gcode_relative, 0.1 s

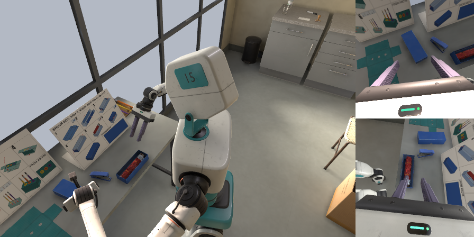R 418 -186 962, 25 54 -80, 91 -41 1, 43. L 549 200 961, 49 -33 -81, -55 -84 1, 112. Base. Camera 30 614 1919, 13 -71 -69, -98 -18 0

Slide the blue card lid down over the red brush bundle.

T1 G91 G1 X0.5 Y-16.0 Z13.7 A0.2 B0.0 C-0.6 S83.4
T2 G91 G1 X14.2 Y-10.6 Z-10.4 A0.2 B0.3 C2.9 S111.7
